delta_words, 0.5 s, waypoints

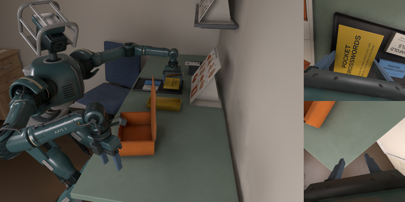R -142 594 592, 18 98 -2, 79 -16 -59, 60. L 144 687 1466, 0 100 -1, -99 0 17, 104. Base. Camera 1506, 0 50 87, 100 0 0

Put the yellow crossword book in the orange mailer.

R left 1 tipaway 0 L left 74 up 72 near 82 ccw 2 close 8 B500500500
